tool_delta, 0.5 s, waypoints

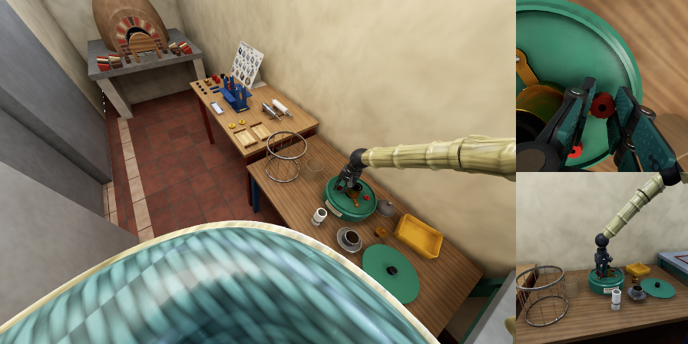R 442 780 494, 0 100 0, -78 -1 63, 24. Base. Camera 1621, 0 80 61, 100 0 0

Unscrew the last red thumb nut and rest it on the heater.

R525470500501500626490 B500500500
